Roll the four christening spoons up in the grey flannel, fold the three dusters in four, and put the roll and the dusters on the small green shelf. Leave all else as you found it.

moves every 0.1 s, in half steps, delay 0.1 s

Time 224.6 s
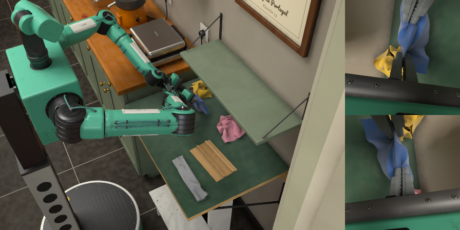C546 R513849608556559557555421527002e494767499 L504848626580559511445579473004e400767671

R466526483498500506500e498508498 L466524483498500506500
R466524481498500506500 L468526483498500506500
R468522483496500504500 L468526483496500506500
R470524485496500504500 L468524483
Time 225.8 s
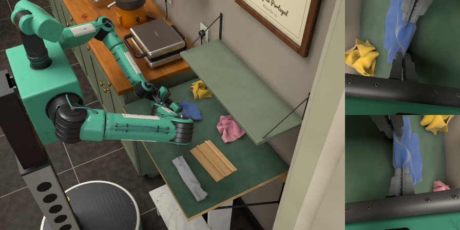C546 R495865599550568554563429531002e492777497 L486865617574567508438572469004e396775671

R482512492500500502500 L482512492
R484510492 L484510492
R486508494 L486508492
R492504496 L492504494
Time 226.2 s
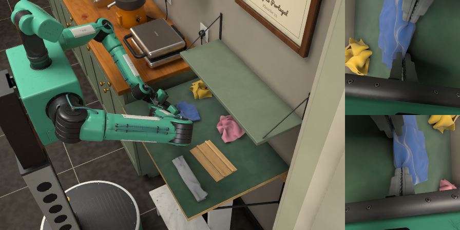C546 R492868598549568554563429532002e491778497 L483868616573568507437571468004e395778671

R496500498
hold
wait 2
R472498483 L472498485
R445498471 L445498473
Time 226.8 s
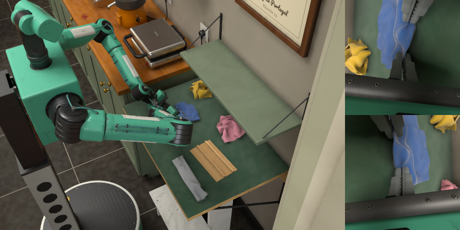C546 R491869598549569554564430532002e491779497 L482869615573568507437571468004e394779671

R437498467e496516488 L437498469e482514506
R445496471e496512494 L445496471e488510502
R454500477e494512494 L453500475e490510502
R462502479e494514496 L460500479
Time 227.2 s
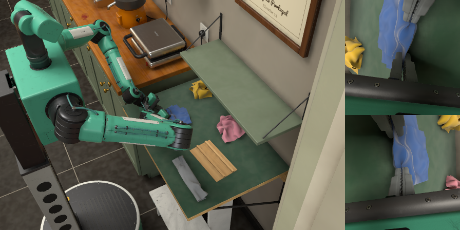C546 R479868591549568554563429532002e490782494 L470868609573568507437571468004e390781672

R470500483e496510498 L470500485
R478498488500500500510 L478498490502500500510
R486498494500500500506 L486498494500500500504
R494498496500500500504 L492498496500500500500
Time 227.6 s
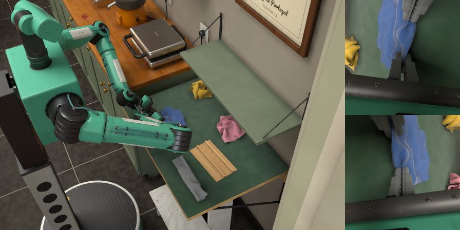C546 R473869588549569554564430532008e489784492 L464869606573568508437571468014e388783672

R496498498 L496498498500500500504
R498498498500500500506 L498498496500500500512
hold
R498498498
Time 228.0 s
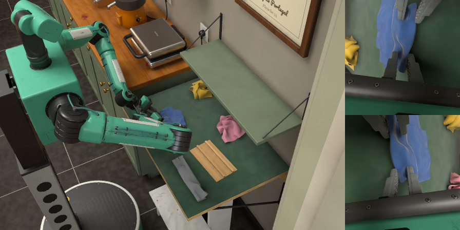C546 R472869588549569554564430532018e489785492 L463868605573568507437571468018e388783673

hold
L498500500
hold
hold
R490492492 L490492498
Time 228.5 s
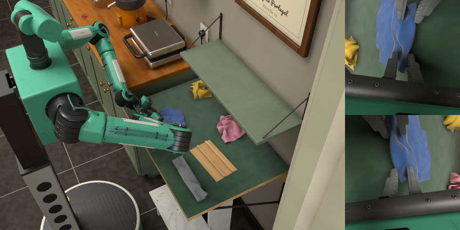C546 R472869588549569554564430532018e489785492 L463869605573568507437571468018e388783673

R480484484 L482486496
R478480482 L480482496
R484480484 L480478496
R490480486 L480476498
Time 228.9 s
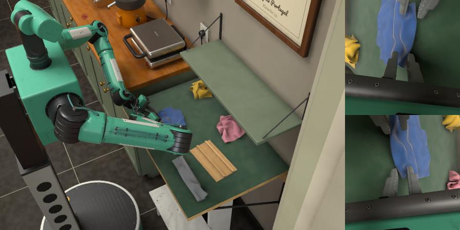C546 R468866585549569554564430532018e489784491 L459866605573568507437571468018e386783674

R494478490500500500505e506486496 L482476498500500500507
R500474492494502508500e512470500 L480474500492504506500
R502472494488502516505e516456502 L480470500482508512509
R504468494484502520500 L478464502478510514500
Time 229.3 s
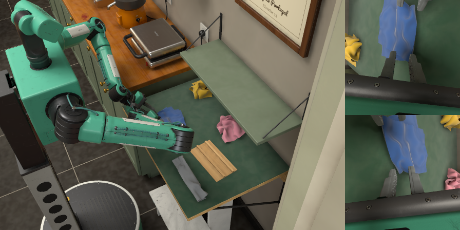C546 R468861583547572551567433533028e491781489 L455860605571570503434567466031e383779677

R508464494481504524504 L476458501476510515505
R510466496481504524500 L478456502476512515500e475434527
R510470496481504524503 L482454500474512515505e479426526
R510478496484504522500 L488456500474510515500e484430520
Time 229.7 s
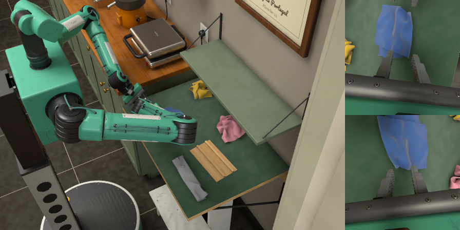C546 R470854582534585539578451539035e495769490 L451852605562577484424553461041e376767684

R512486498486502522500 L494458500474510513500e490432514
R514494498488500520500 L496460500474508511500e500432506
R518498500490500518500 L500462500472506511504e506432502
R522500502490500518500e502488502 L504462500472504511500e514428498
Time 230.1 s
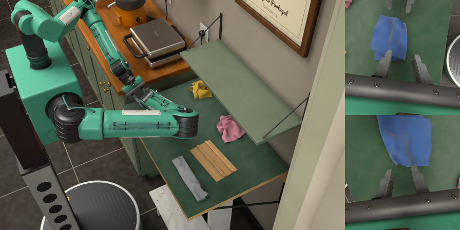C546 R473851582521593530585468543035e496761490 L449843606553577464417537457045e373752687

R526500505492500518503e502482506 L504462500472504509500e528418489
R530502505492500518500 L508462500472504507500
R530504505492500516500 L510464502472504507504e549414471
R526502507494500512500 L510470502476504507500e534442479
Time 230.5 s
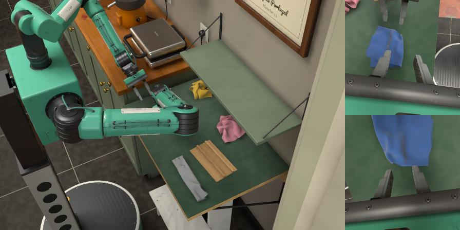C546 R479852584508597523588482544038e497757491 L451835606547570446414521453049e377736686

R520502504496500510500 L504480500484504508500e508484494
R514502502496500508500 L500488500490504506500e494506504
R514502504496500506500 L502486502490502506500e496508502
R520504506496500508503 L508480504484502506500e494506504
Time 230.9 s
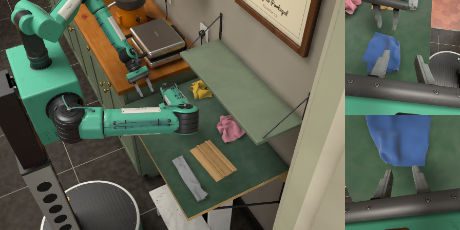C546 R483853585500598520589491545038e497757492 L452831607542565437412511454048e379729684

R532512509494500514500 L514474504478504508500e498510502
R532512509494500514500 L514474506478504508500
hold
L500494498
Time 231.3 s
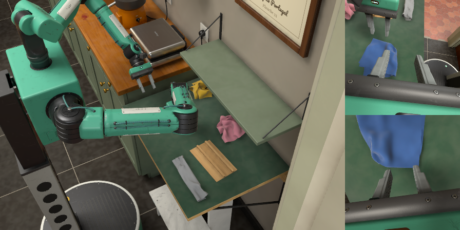C546 R490855587492598516589500545041e496760495 L455826609537558427411500455048e378730685

hold
hold
hold
hold
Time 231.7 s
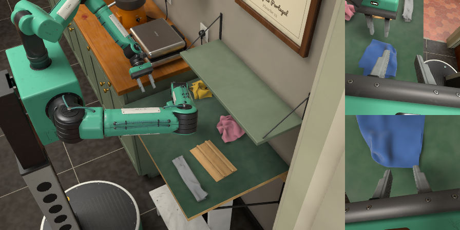C546 R489855587492598516589500545041e496760495 L455826608537558427411500455048e378730685

hold
R512514504492510500500
R524528509486520500500
R524534511484522498500
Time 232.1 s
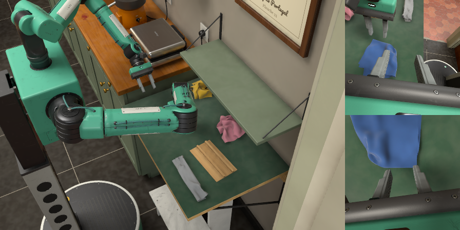C546 R492857588493599512592502540041e496761497 L455826608537558427411500455048e378730685

R520532508484522498503
R516528504486522498500
R510528500486520498500e485516542
R502526498490512500500e485516532
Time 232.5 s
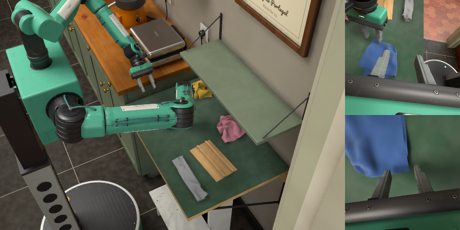C546 R496865590495600501597505524044e493765506 L455826609537558427411500455048e378730685

R500522500e490518518
R500522498e492518510
R498520498
R500514498
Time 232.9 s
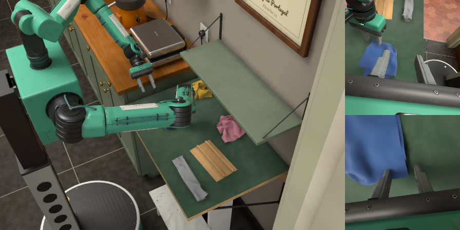C546 R496870590494600498598506520044e491768511 L455826609537557427411500455048e378730685

R498512498
R498508498
R498506498
hold
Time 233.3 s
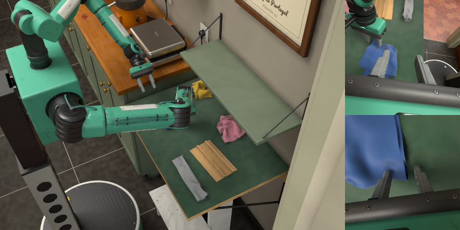C546 R496873590495600498598506520044e490771511 L455826608537557427411500455048e378730685

hold
hold
R496502496500500500494
R494502496500500500488
R492502496
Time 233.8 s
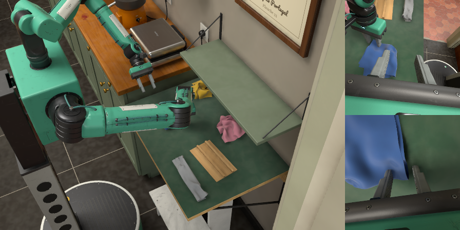C546 R496873590495600499598505520032e490771511 L455826608537558427411500455048e378730685

R490502496500500502493
R488502494
R490502494500500500494
R488502496
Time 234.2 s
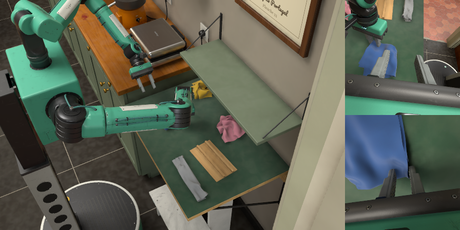C546 R495873590495600499598505520020e490771511 L455826608537558427411500455048e378730685

R492502496500500500494
R490500496
R492502496500500500496
R492502494
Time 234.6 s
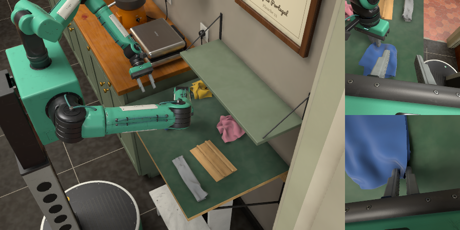C546 R493873589495600499598505520009e490770511 L455826609537557427411500455048e378730685

R492502494500500500495
R490500496
R490500496
hold
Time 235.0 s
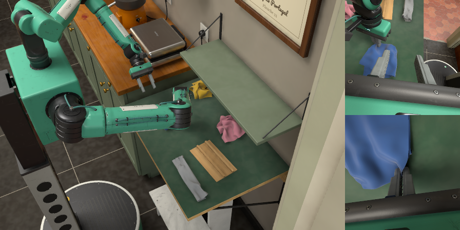C546 R492873589495600499598505520003e490770510 L455826608537558427411500455048e378730685

hold
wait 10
R496488496
R494474494
R494464494e508474496
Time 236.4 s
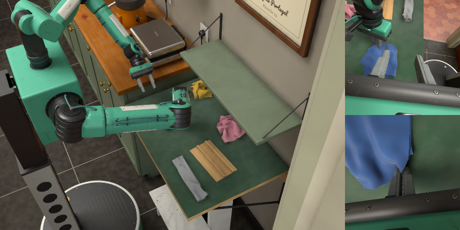C546 R491872589495600499598505520003e491770510 L455826609537557427411500455048e378730685

R492460492
R490458492
R488456492
R486452490502496500500 L500496498
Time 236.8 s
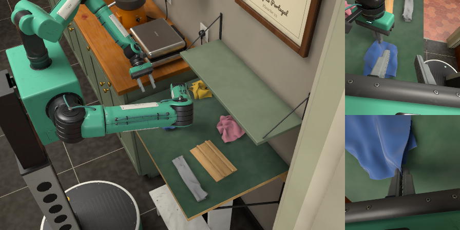C546 R490864588495600499598505520003e493764507 L455826608537557427411500455048e378730685

R484446486504492498500 L500494498e498508502
R482440480506492498500 L498492496
R481436476506492498500 L498490498
R481434474506490498500e511456466 L500488498e496502502
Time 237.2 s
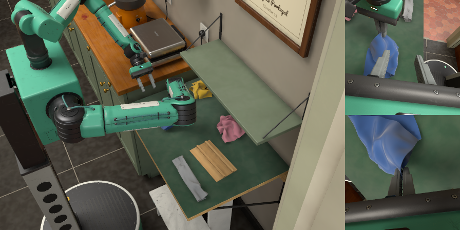C546 R486852585496600502597503524003e495756501 L455825608537558427411500455048e377731685

R483434472506490498500e507454466 L500488496e492508504
R487436474504492498500 L498490496498500498500e490512506
R491436476504492500500 L500494498494500498500
R495434476504492502500 L502496494490500496500
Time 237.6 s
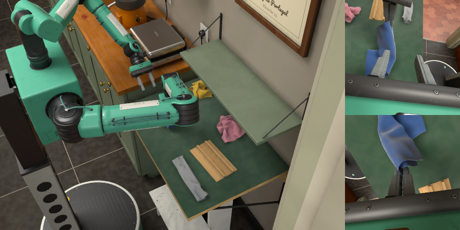C546 R483838580498600506595500531003e497746493 L455823608537557427411500455048e374731686

R499434474502494502500 L506496490490500494500
R499434470502494500500 L510496488488500494500
R501434470504494500500e499464460 L512496486488500494500
R501436470502494502500e497464464 L514496482488500494500
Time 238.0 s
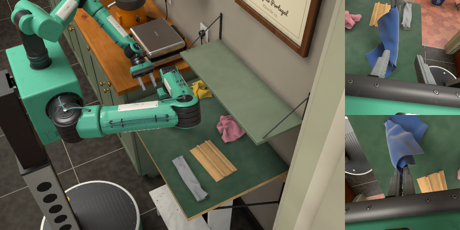C546 R482824574497600508593500536003e498739484 L457823607539550422411500455048e372738688

R501438470502494502500 L516496480488500494500
R503440472502494502500 L516498478488500494500
R505442474502494502500 L519498476488498494503
R505442476502494502500 L521500472486498492500
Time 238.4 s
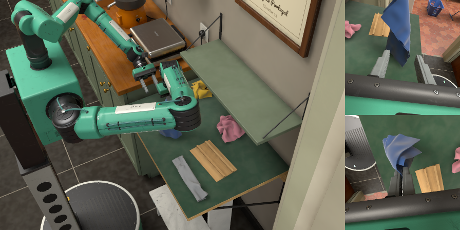C546 R483810568496599510592500540003e497731474 L460822603541541418411500455048e373746688

R505442474502496500500e493474468 L523500466484500492500
R505442476502496500500e493474470 L525502459482500492500
R504448478e493480474 L527502457484500492504
R504460482500498502500e494488480 L523502464484498492500
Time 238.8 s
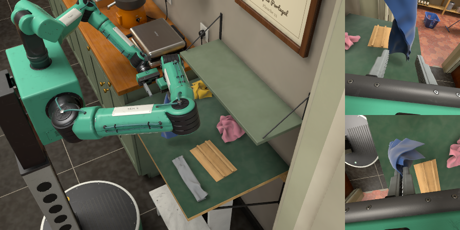C546 R484797563495599512590500543003e496726466 L466823596543528414411500455051e376758686

R502472486500498502500e496494488 L515500474484498492500
R500484494500498500500 L506500486
L500500496498500498500
hold
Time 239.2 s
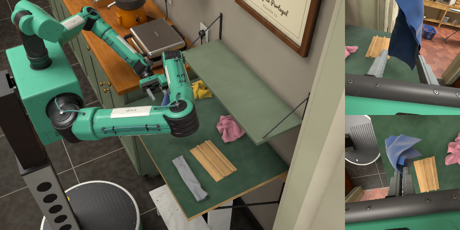C546 R485791561494599512590500544003e494723463 L470824590545518412411500455055e377768683

R498500498
hold
hold
hold
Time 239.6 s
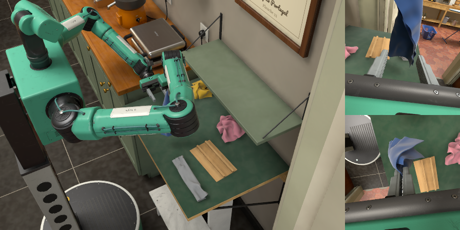C546 R485791561494599512590500545003e494724463 L470824591545518412411500455055e377768683

hold
hold
hold
hold
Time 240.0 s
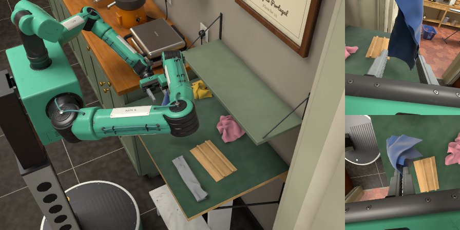C546 R485791561494599512590500545003e494724463 L470824591545518412411500455055e377768683

hold
hold
hold
hold
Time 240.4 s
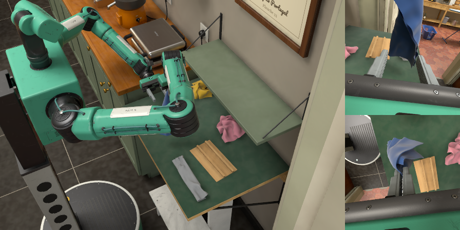C546 R485791561494599512590500545003e494724463 L470824591545518412411500455055e377768683

hold
hold
hold
hold
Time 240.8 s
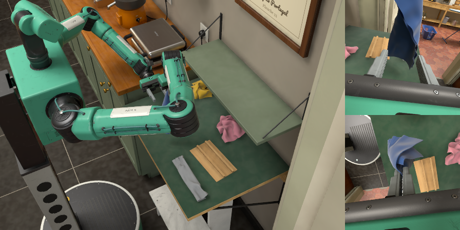C546 R485791561494599512590500545003e494724463 L470824591545518412411500455055e377768683

hold
hold
hold
hold
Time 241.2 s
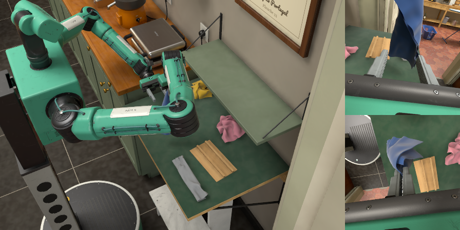C546 R485791561494599512590500545003e494724463 L470824591545518412411500455055e377768683

hold
hold
hold
hold
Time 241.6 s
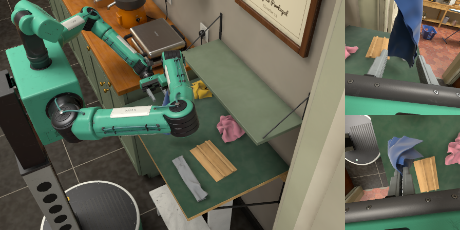C546 R485791561494599512590500545003e494724463 L470824591545518412411500455055e377768683

hold
hold
hold
hold
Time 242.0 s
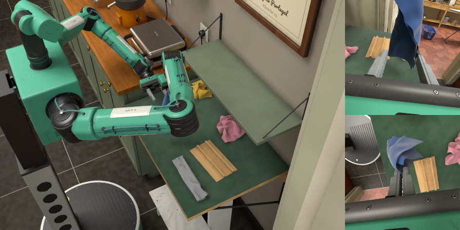C546 R485791561494599512590500545003e494724463 L470824591545518412411500455055e377768683

hold
hold
hold
hold
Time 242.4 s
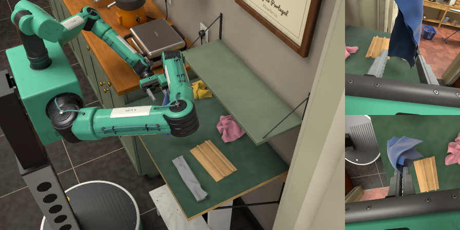C546 R485791561494599512590500545003e494724463 L470824591545518412411500455055e377768683

hold
hold
hold
hold
hold
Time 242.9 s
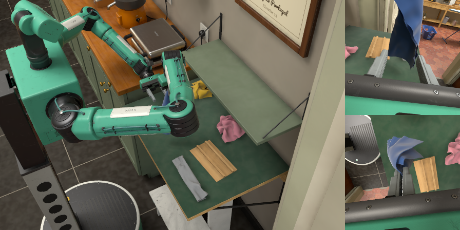C546 R485791561494599512590500545003e494724463 L470824591545518412411500455055e377768683

hold
R498498498502488500500 L496486494498500498500
R498498498502476500500 L496476490496500498500
R498498498500472500500 L496472490496500498500
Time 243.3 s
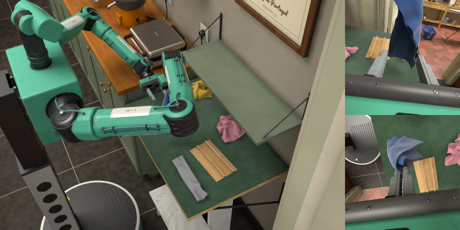C546 R485791561493599512588500548003e494724462 L470823590545517412411500455055e377768683

R498498500500472500500 L496472490496500498500
R498498500500474500500 L496476492496500498500
R498498498500472500500 L498476492496500498500
R498498498500472500500e502500510 L498476490496500498500
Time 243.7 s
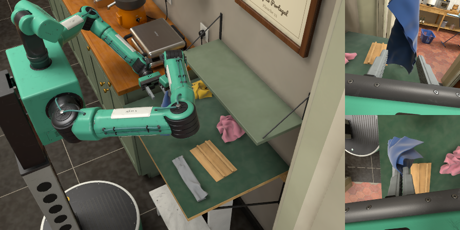C546 R485791561491599511576500565003e495726463 L469817588545513412411500455055e376767684

R498498498500474500500 L496476490496500498500
R498498500500474500500 L496478492496500498500
R496500500500472500500 L496478492496500498503
R498498500500472500500 L498480492496500498500
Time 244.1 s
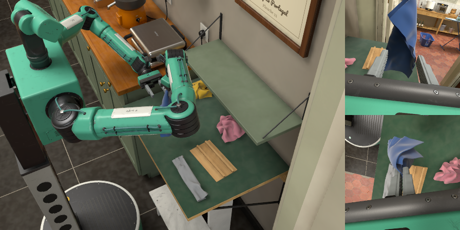C546 R485791561489599508561500579003e495726464 L469812587545510411411500455055e375767684

R498498498500472500500 L498482492494500498500
R498498498500474500500 L496482492494500498500
R498498498500474500500 L496482492496500498500
R498498498500472500500e502502508 L496484494496500498500
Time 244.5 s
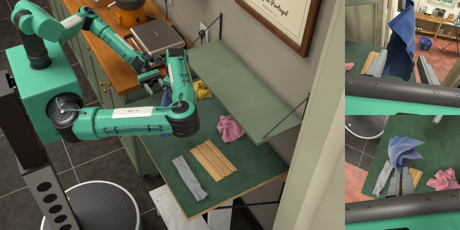C546 R485791561487599506543500590003e496727466 L469809585545506411411499455058e375768684

R498498498500472500500 L498486494496500498500
R498498500500472500500 L498486494496500498500
R498500500500472500500 L498486494496500498500
R498498498500474500500 L496488496496500496500
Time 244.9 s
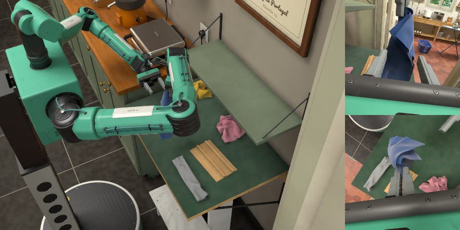C546 R485791561486599503523500597003e496728467 L469806584545503411411499455058e374769684

R498498498500474500500 L496488496496500496500
R498498498500472500500e502500510 L498490496496500498500
R498498498500472500500 L498492496496500498500
R498498498500474500500 L498494496496500498500
